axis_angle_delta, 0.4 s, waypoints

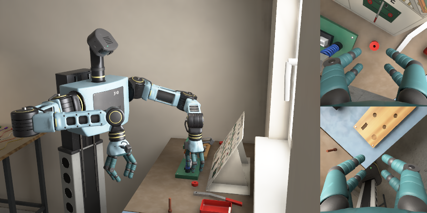R 443 -278 991, 16 -6 -98, -34 -94 1, 31, tips 19 -24 131, 19 24 131, -19 24 131, -19 -24 131. L 486 151 878, -1 0 -100, 78 -63 -1, 47, tips 19 32 131, 19 -32 131, -19 -31 131, -19 31 131. Base. Camera 1299 -1157 1581, -59 77 -26, 80 60 -2

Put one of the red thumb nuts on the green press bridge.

right position: 0.0 0.0 0.0; rotation: 0.94 0.34 -0.04 0.1; gripper: 3.2; thumb: 0.0 0.0 0.0; index: 0.0 0.0 0.0; middle: 0.0 0.0 0.0; ring: 0.0 0.0 0.0
left position: -0.1 0.0 -4.7; rotation: 0.02 -0.03 1.00 15.8; gripper: 4.7; thumb: 0.0 0.0 0.0; index: 0.0 0.0 0.0; middle: 0.0 0.0 0.0; ring: 0.0 0.0 0.0
base: 0.0 0.0 0.0
